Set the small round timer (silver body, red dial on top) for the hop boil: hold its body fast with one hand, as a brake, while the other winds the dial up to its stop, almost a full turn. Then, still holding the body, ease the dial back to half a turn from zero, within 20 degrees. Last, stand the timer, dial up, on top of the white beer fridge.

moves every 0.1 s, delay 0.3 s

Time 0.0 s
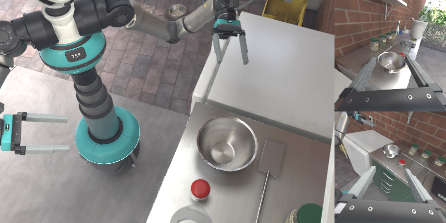C560 R435678334589543518524490404080e348704352 L551690404509521403403478487080e504729475

hold
L500500499
L499498497499501500500
L498496493497502499500
L496493487494503499500e499502496
L494490482492503500500e499503496
L492488479490504500500e499504493
L491485476487505499500e499505490
L490481473485505500500e499505489
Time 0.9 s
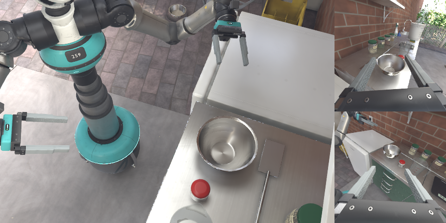C560 R435678334589543518524490404080e348704352 L550689401506516402403479490080e504729473

L488479470483506501500e499505487
L487476469482505502500e499505485
L487475469481504504500e498506484
L488474469480504506500e498506483
L490475469479503508500e498506481
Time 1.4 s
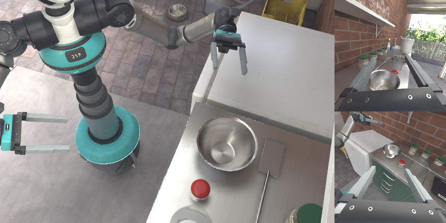C560 R435678334589543518524490404080e348704352 L546681389498495400402478503080e503732468

L492476469480502511500e497506480
L494480469482500514500e496505478
L495484468484499516500e495504478
L497491465487498518500e496504477
L498499461490498520500e496503476
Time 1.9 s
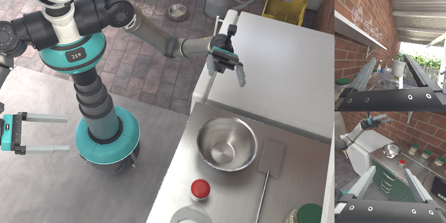C560 R435678334589543518524490404080e348704352 L539666369494455411407471521080e503734458

L496507458494497521500e495502476
L492515454500496521500
L487524451505497521500
L482532450509497519500e495499476
L476540451514497517500e494498476
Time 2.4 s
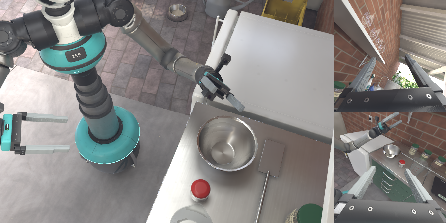C560 R435678334589543518524490404080e348704352 L537662349516437424420446528080e500736445

L469547453518497514500e496496478
L467552459522496509500e498495480
L468556467525495504500e498494482
L472557477527494499500e499493485
L478557487528492495500e501493488
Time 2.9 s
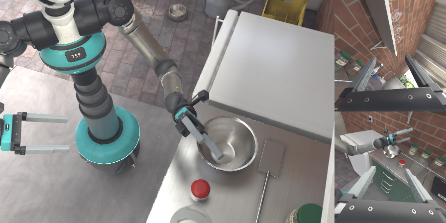C560 R435678334589543518524490404080e348704352 L526681322539462416442419510080e497735432

L484555496529492491500e502494489
L490551504529492489500e502495491
L495547510528492487500e502495493
L499541515526493486500e502495495
L503535517524493487500e502496496
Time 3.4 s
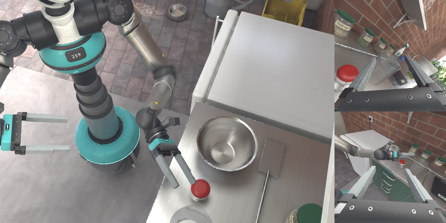C560 R435678334589543518524490404080e348704352 L513708310549500413443425467080e496733424

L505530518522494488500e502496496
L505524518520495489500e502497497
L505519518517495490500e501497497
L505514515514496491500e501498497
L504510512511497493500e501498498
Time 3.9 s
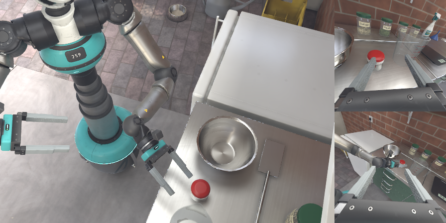C560 R435678334589543518524490404080e348704352 L511731317564527428437466431080e497730421

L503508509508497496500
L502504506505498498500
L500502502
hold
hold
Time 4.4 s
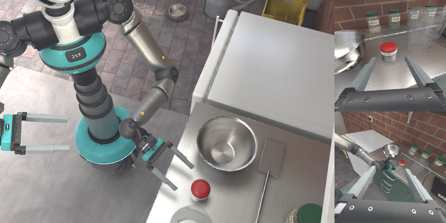C560 R435678334589543518524490404080e348704352 L514740325575534443440498420080e498729420

L509503493
L519505485
L526507479
L528508476
L529509477
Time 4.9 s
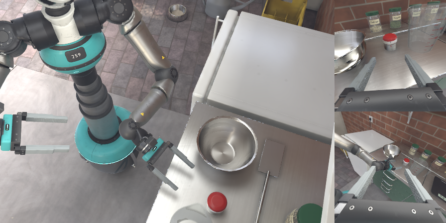C560 R434678334589543518524490404080e348704352 L516741325575534444440500420080e498729419

L528509478
L525509480500501499500
L522509482
L517508486
L513506490
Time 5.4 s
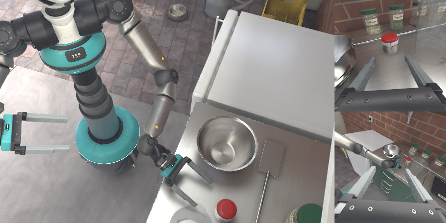C560 R435678334589543518524490404080e348704352 L531746313575535444441500420080e498724413

L509505494
L506503496
hold
L500500499
hold
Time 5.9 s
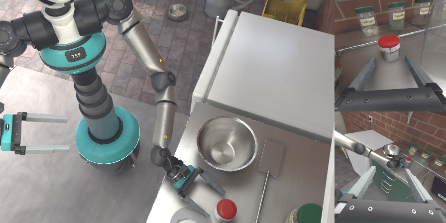C560 R435678334589543518524490404080e348704352 L540750306575534444440500420080e495721407

L500500500
L501500499
L506500496500502500500
L510500491500504500500
L514500489500505501500
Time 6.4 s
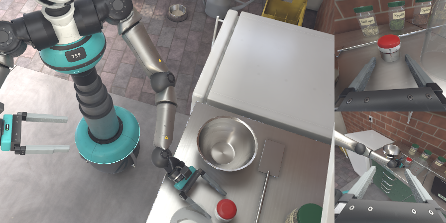C560 R435678334589543518524490404080e348704352 L540750306575534444440500420080e495721406

L513501489500505501500
L511500491
L507500494
L505499496
L504501498
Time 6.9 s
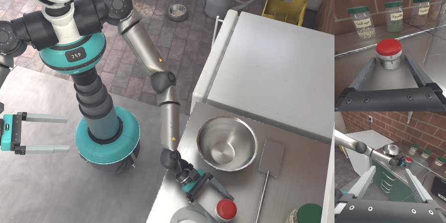C560 R435678334589543518524490404080e348704352 L546750301571534439435500424080e495717404

hold
hold
hold
hold
R505500497497499501496 L500500500500500500478
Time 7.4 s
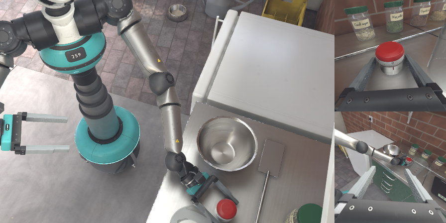C560 R435678334589543518524490404080e348704352 L548751299571535438434500425080e494715401

R510500493495498502500
R514500491493497503500
R515500490491496503500
R515500490490496503500
R514501491490496503500 L500499500
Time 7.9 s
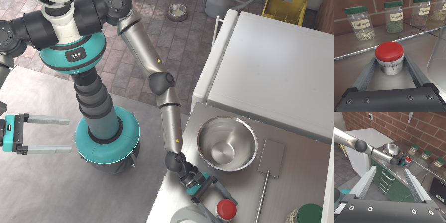C560 R437678333588544518526486404076e351703351 L548751299571535438434500425069e494715401

R514502492490496503500 L500496500
R514502493490496504500 L500490500
R514502494490496504500 L500479500
R514503495490495504500 L500469500
R514503496491495503500 L500459500
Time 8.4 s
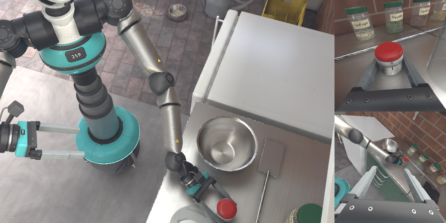C560 R444678328584552516534473410076e360697347 L548751299571535438434500425061e494715401

R513503496491495503500 L500453500
R513504497491495504500 L499450500
R513505498491495504500 L498451501
R513505499491494504500 L493451503500501499500
R513505499491494504500 L487454507501502498500
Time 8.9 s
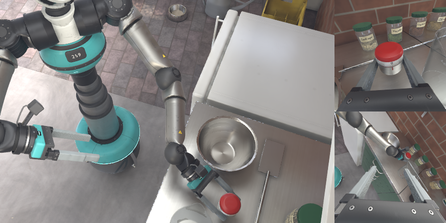C560 R452680325578561513545459421076e368692344 L548732299571535438434500425061e500711404

R513505500491494504500 L479459511502505495500
R513506500491494504500 L472466515503509492500
R513506501492494504500 L465479518505511490500
R513506502492494504500 L462490519505511489500
R513507502492494504500 L462498519505511488500
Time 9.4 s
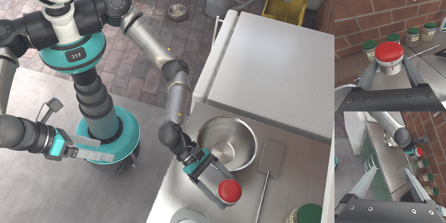C560 R460683324572569510557451434076e375688344 L542706302569533436431503427061e507705406

R514507502492493504500 L463502519504511487500
R514507503492493504500 L463505518504511487500
R514508503492493504500 L463507518504511487500
R515509504493493504500 L463510519503510487500
R516509505493493504500 L463513519503510487500
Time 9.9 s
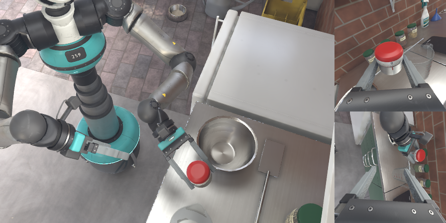C560 R466686325566575508567447448076e382685344 L524700311562526426422523442061e513707415

R516509505494494503500 L465515518503509488500
R516508505495496503500 L468516516502507490500
R514507504497498502500 L476515512501505492500
R512506504 L483511508501504494500
R507504502 L491506504
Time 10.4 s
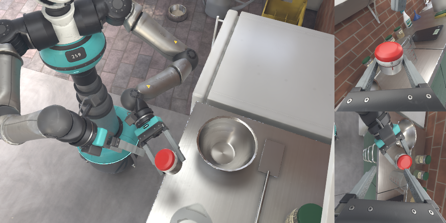C560 R476691327559581506577446466076e390682345 L502706323551516415421548462061e515711423

hold
hold
hold
R503508501 L500500500500500500490
R507517501500500499500
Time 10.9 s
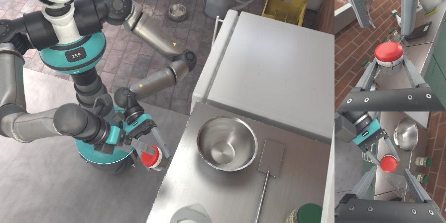C560 R481694329557582504579447469076e394682346 L494711326548513413424556467061e514714424

R511522501
R512521501500500499500
R510516501
R507510501
hold
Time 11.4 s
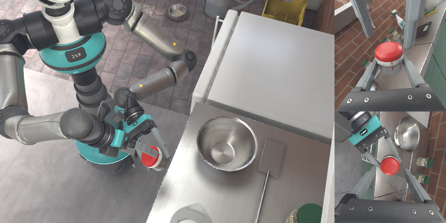C560 R483699329558582504579446469076e395686346 L494711326547513413424555467061e514714424

R501501500
hold
hold
R500500500500500500478
hold
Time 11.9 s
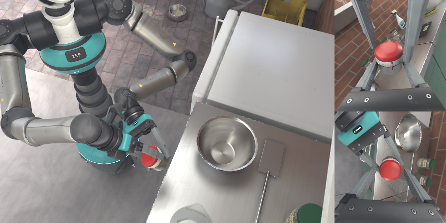C560 R487705329558581505578446469076e396688347 L494711326547513413424555467061e514714424

hold
hold
hold
hold
R500499500502504500492e501503501
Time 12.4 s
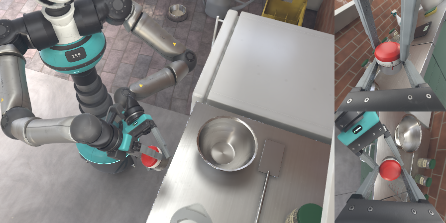C560 R487705329558581505578446469061e396688347 L494711326548513413424555467061e514714424

R500499500508511500500
R500499500515522501500
R500499500523532501500
R500500500528539501500
R500500500529541502500
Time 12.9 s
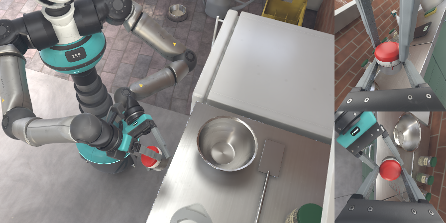C560 R487705329558581504576448461061e397689347 L494711326547513413424556467061e514714424

R500499500529541502500
R500499501529541502500e506506503
R500499500530541502500
R500500500530541501500 L500500500
R500499500530541501500
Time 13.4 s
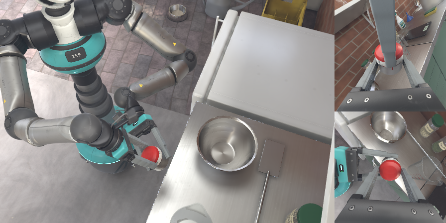C560 R487705329558581504528485405061e398690348 L494711326547513413424556467061e514714424

R500499501529541502500
R500499501530541502500
R500499501530541501500
R500499500530541501500e506507504
R500499501530541501500
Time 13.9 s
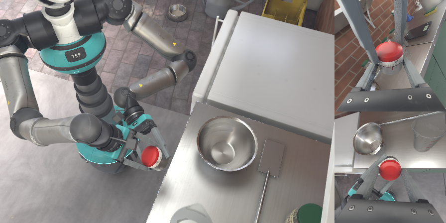C560 R487705329558581504461532414061e400693349 L494711326548513413424556467061e514714424

R501499501530541501500
R500499501529541501500
R500499500529541501500
R501499501530541501500
R501499500530541501500e509506506
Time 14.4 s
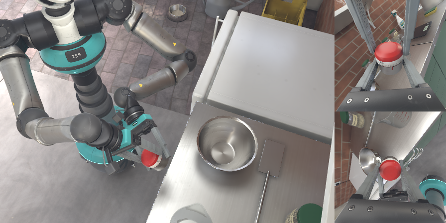C560 R487705329558582504418558501061e403696351 L494711327548513413424556467061e514714424

R500499500529541501500
R500499500527538501500
R501499500523533500500
R501499500518526500500
R500499500512517500500
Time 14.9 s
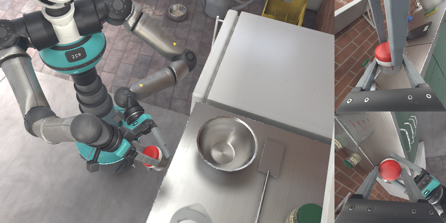C560 R487705329557582504444535575061e407698354 L494711327547513413424556467061e514714424

R500499500507510500500
hold
hold
hold
hold
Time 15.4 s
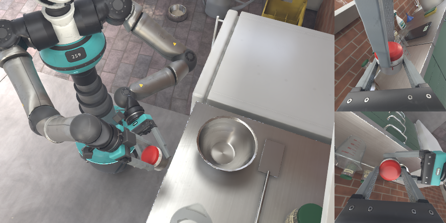C560 R487705329558582505488503599061e409700355 L494711326547513413424556467061e514714424

hold
R501498500
hold
hold
hold
